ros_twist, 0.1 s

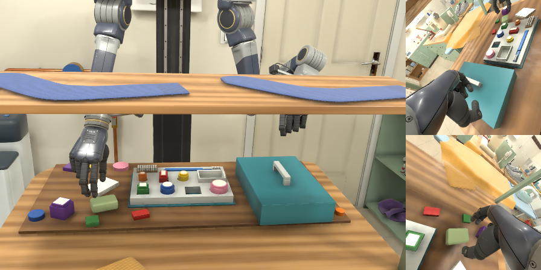R 598 -213 79, 0 0 -100, 98 -22 0, 62, tips 15 8 125, 23 85 126, 6 85 126, -10 40 66, -22 40 58. L 455 309 151, 0 0 -100, -82 58 0, 11, tips 18 -28 107, 17 -66 108, 6 -44 74, -10 -40 66, -21 -39 60. Base. Camera 1468 -67 541, -93 12 -35, 11 99 4

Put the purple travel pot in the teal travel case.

right_twist: {linear: {x: 0.056, y: -0.191, z: -0.004}, angular: {x: 0.02, y: 0.01, z: -0.46}}
right_gripper: {position: 0.062}
right_thumb: {thumb_x: 0.000, thumb_y: 0.000, thumb_z: 0.000}
right_index: {index_x: 0.000, index_y: 0.000, index_z: 0.000}
right_middle: {middle_x: 0.000, middle_y: 0.000, middle_z: 0.000}
right_ring: {ring_x: 0.000, ring_y: 0.000, ring_z: 0.000}
right_little: {little_x: 0.000, little_y: 0.000, little_z: 0.000}
left_twist: {linear: {x: 0.000, y: 0.000, z: 0.000}, angular: {x: 0.00, y: 0.00, z: 0.00}}
left_gripper: {position: 0.012}
left_thumb: {thumb_x: 0.000, thumb_y: 0.000, thumb_z: 0.000}
left_index: {index_x: 0.000, index_y: 0.000, index_z: 0.000}
left_middle: {middle_x: 0.000, middle_y: 0.000, middle_z: 0.000}
left_ring: {ring_x: 0.000, ring_y: 0.000, ring_z: 0.000}
left_little: {little_x: 0.000, little_y: 0.000, little_z: 0.000}
cmd_vel: {linear: {x: 0.000, y: 0.000}, angular: {z: 0.00}}
